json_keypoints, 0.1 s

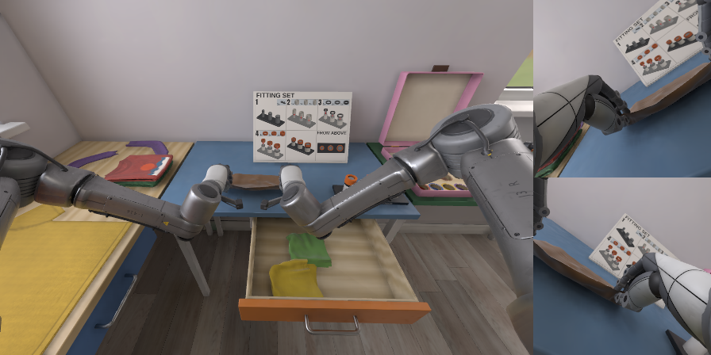R 677 -64 801, 55 0 -84, 84 0 55, 0, tips 18 45 133, 26 58 135, 6 58 134, -12 47 60. L 677 141 803, 55 0 -84, -84 0 -55, 0, tips 18 -45 133, 25 -60 135, 7 -59 134, -11 -46 61. Base. Head 0 38. Camera 142 1 1256, 78 0 -62, 0 -100 0
{"right": {"points": [611.1, -63.1, 901.4, 668.4, -63.6, 795.4, 685.1, -63.7, 806.3], "thumb": [17.7, 44.7, 133.1], "index": [26.0, 58.4, 134.9], "middle": [6.4, 57.6, 134.3], "ring": [-11.6, 46.7, 60.3]}, "left": {"points": [611.9, 140.7, 903.3, 669.0, 140.7, 797.3, 685.8, 140.6, 808.2], "thumb": [17.7, -44.5, 132.8], "index": [25.1, -59.9, 135.2], "middle": [6.7, -58.6, 134.5], "ring": [-10.9, -46.2, 60.7]}, "base": [0.0, 0.0, 0.000], "head": [0.001, 0.664]}

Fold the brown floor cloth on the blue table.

{"right": {"points": [595.1, -62.6, 887.5, 652.2, -63.3, 781.5, 669.0, -63.4, 792.4], "thumb": [17.7, 53.0, 130.2], "index": [24.7, 53.2, 133.0], "middle": [6.0, 54.6, 133.0], "ring": [-11.6, 46.7, 60.2]}, "left": {"points": [596.0, 140.9, 888.5, 652.7, 141.0, 782.3, 669.7, 140.9, 793.3], "thumb": [17.6, -52.5, 130.2], "index": [24.2, -55.4, 133.9], "middle": [6.4, -56.5, 132.9], "ring": [-10.9, -46.1, 61.1]}, "base": [-0.1, 0.0, 0.000]}
